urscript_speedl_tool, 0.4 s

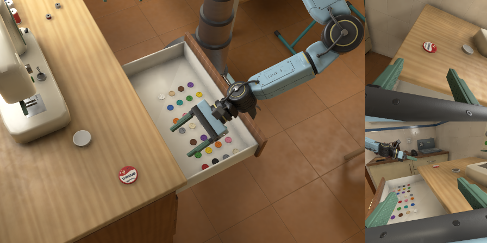R -173 888 993, 20 7 -98, -97 -13 -21, 110. L 34 946 477, -78 43 -45, -54 -11 83, 80. Camera 1177, 3 87 50, 100 -4 0

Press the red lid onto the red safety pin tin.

speedl(in_tool([0.000, 0.000, 0.000, 0.00, 0.00, 0.00]), a=5) # right
rq_move(0) # right
speedl(in_tool([0.037, 0.021, 0.145, 0.47, -0.24, -0.20]), a=5) # left
rq_move(70) # left
